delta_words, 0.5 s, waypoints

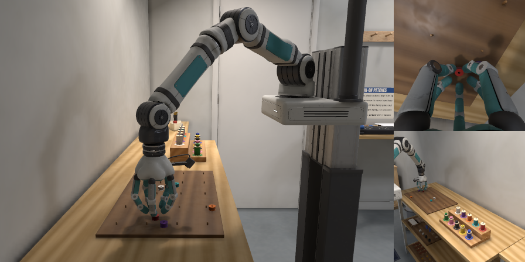R -111 351 770, 0 100 0, -60 0 -80, 33, tips 0 -24 147, 23 -8 147, 14 20 147, -14 20 147, -23 -7 147. Base. Camera 396, 0 18 98, 100 -1 0

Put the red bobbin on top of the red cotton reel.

R down 16 away 1 close 11t500505500i495502500m497496500r503496500l505501500 B500500500
